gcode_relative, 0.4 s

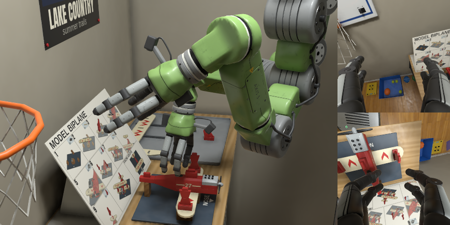R 348 277 155, 9 18 -98, -8 98 17, 53, tips 18 -35 147, 18 34 147, -18 33 147, -18 -33 146. L 339 546 409, 79 21 -58, 8 -97 -23, 126, tips 18 74 147, 18 -74 147, -18 -74 147, -18 74 147. Base. Camera -54 1204 715, 38 -85 -37, -91 -40 -2

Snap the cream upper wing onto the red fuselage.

T1 G91 G1 X64.0 Y-85.9 Z35.2 A15.4 B-7.0 C-16.2 S65.9
T1 M100 (middle) 0.0 0.9 -0.1
T1 M100 (ring) 0.0 -1.2 -0.1
T2 G91 G1 X-0.1 Y-0.5 Z0.2
